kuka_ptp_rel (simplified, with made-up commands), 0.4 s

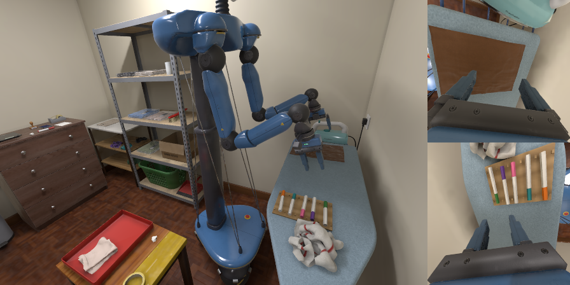R joints -2 5 120 -1 -104 -88, 506 -206 1049, 35 0 -94, -94 1 -35, 44. L joints 17 4 113 6 -99 -105, 500 323 1014, 33 0 -94, 94 0 33, 94. Torso joints 805. Base. Camera 515 -954 1476, -48 77 -41, 86 50 -8

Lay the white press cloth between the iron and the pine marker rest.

R: PTP_REL {A1 7.06, A2 1.02, A3 -2.30, A4 1.95, A5 -0.69, A6 -0.93}
L: PTP_REL {A1 -0.06, A2 -0.01, A3 0.03, A4 -0.04, A5 -0.01, A6 0.05}
SET_base({forward -0.1, left -0.1, turn_left -0.04})
